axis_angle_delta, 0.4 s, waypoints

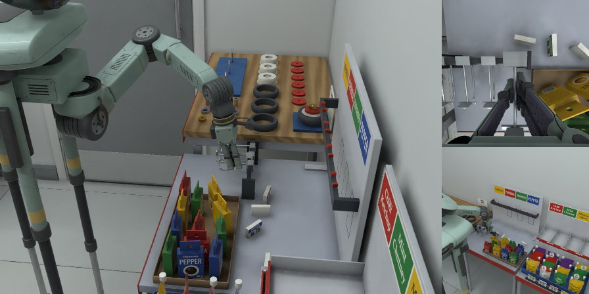R 655 72 110, 20 0 -98, 0 -100 0, 3. Base. Camera 767 -1146 918, -11 85 -52, 99 12 0

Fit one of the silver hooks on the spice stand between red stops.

position: 7.3 -12.2 8.5; rotation: -0.03 1.00 0.00 0.6; gripper: 0.0
base: 0.0 0.0 0.0
